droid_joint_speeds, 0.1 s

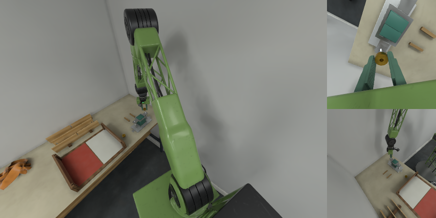R joints 6 43 116 0 19 -160, 769 -75 148, 2 0 -100, 43 90 1, 29. Torso joints 816. Camera 10 154 882, 63 -36 -68, -50 -87 0

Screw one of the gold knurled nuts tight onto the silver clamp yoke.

[0.01, 0.00, 0.01, 0.08, -0.02, -0.16, 1.00, 0.001]
